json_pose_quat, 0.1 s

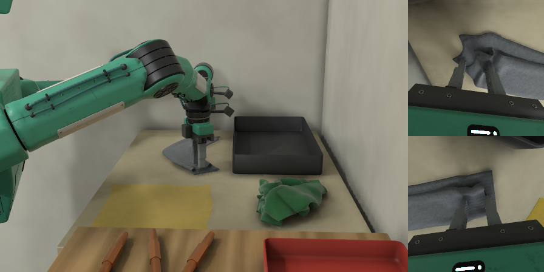R 610 138 825, 0 -1 -100, 17 -99 1, 30. L 701 444 818, 0 0 -100, -61 -79 0, 36. Base. Camera 304 -1159 1290, 23 93 -28, 97 -24 -1
{"right": {"position": [0.610, 0.138, 0.825], "rotation": [0.004, 0.996, 0.085, 0.001], "gripper": 0.030}, "left": {"position": [0.701, 0.444, 0.818], "rotation": [0.002, 0.947, -0.321, 0.001], "gripper": 0.036}, "base": [0.000, 0.000, 0.000]}

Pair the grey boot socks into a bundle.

{"right": {"position": [0.608, 0.133, 0.862], "rotation": [0.004, 0.996, 0.094, 0.000]}, "left": {"position": [0.700, 0.442, 0.824], "rotation": [-0.002, 0.947, -0.321, 0.001], "gripper": 0.043}}
